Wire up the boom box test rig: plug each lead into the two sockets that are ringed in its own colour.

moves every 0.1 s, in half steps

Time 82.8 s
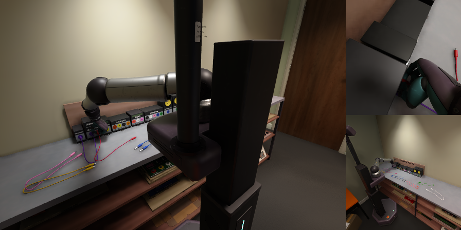C523 R373621469446584498571547553000t517537605i518557608m506545563r490544555l478542550e433532388

hold
Rt502514492i503485491
Rt499500500i500499500
Rt500498500i500502500
Rt500496500i499504500
Rt500493501i499508499m500499503r500499502l500499501
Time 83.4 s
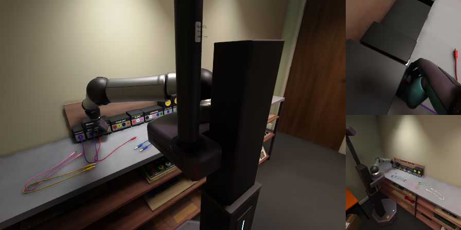C523 R373621469446584498571547553003t517535605i518559609m506545563r490544555l478542550e433532388

Rt501492502m500499507r500497504l501498505
Rt501496501m500498507r500498507l501499504
Rt501500500i500501500m500499507r500499504l501498504
Ri500499500m500500505l500499504
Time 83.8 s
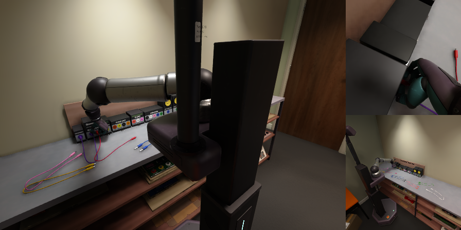C523 R373621469446584498571547553011t517528607i517565608m506543571r490541561l478540555e433532388

Ri500499500r500500502l500499504
R506488500l500501503
R514474504r500500502l501500502
R528454497505500495500r500500502
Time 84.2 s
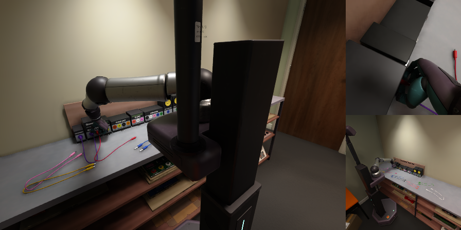C523 R373620469446584498571547553010t518529606i517565608m506543574r490541563l478539559e433531388

R543440485512502485500
R558434462524502473500
R568434442533502463500r500499501e501504372
R571444422539502457500
